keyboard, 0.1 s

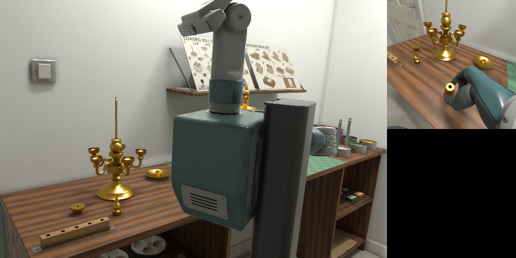R 3 447 1129, -30 86 -40, -81 -1 59, 11, tips 14 29 124, 17 65 125, 6 44 63, -10 41 57, -22 42 51. Base. Camera 534, 1 21 98, 100 -5 0

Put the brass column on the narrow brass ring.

> x11 thumb 1 0 0 ring -1 1 -1
